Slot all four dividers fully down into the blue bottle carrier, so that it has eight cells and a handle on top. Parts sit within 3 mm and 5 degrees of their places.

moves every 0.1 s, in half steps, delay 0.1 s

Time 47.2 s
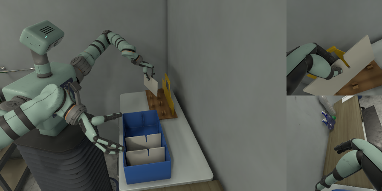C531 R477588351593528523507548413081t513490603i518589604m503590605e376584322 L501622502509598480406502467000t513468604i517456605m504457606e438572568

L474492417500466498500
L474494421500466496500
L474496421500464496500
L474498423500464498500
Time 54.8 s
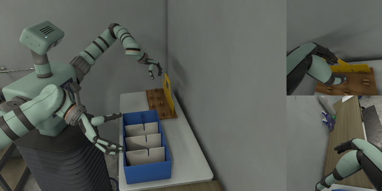C531 R477588351593528523507549413081t513490603i518589604m503590605e376584322 L512612493517598486422504438037t513486604i518436605m504436605e451560550

L547508590498534502500
L547518586498536502500
L542526580500536502500
L538532572500536502500
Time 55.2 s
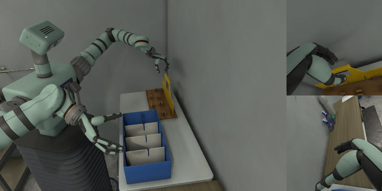C531 R477588351593528523507549413081t513490603i518589604m503590605e376584322 L522614512510598482408502461037t513486604i518436605m504436605e442569564

L529532555500532500500
L520528537498526500500
L509520520500518502500
L502512508500512500500
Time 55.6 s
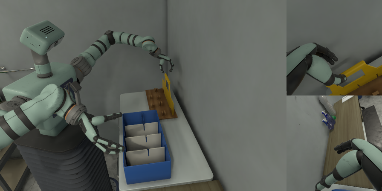C531 R477588351593528523507549413081t513490603i518589604m503590605e376584322 L529621525504598480401501485037t513486604i518436605m504436605e440573568

hold
L498498500500502500500
hold
hold
